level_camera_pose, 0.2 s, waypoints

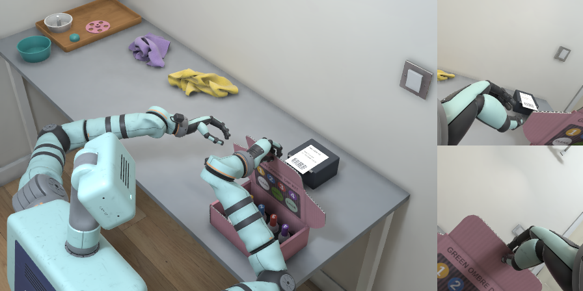R 134 1027 1109, 49 76 42, 58 -65 50, 0, tips 12 36 104, 17 45 105, 1 45 105. L 11 1119 1289, 79 42 -45, -49 0 -87, 22, tips 13 -22 105, 17 -56 105, 3 -57 105. Base. Camera 2070, 0 67 75, 100 0 0
R534757527549576542558435550000t500500500i500500500m500500500 L503780572579542455451500413022t500500500i500500500m500500500 B500500500

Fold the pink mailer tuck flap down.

R531760525556567548551426543000t505529483i499479489m504490494
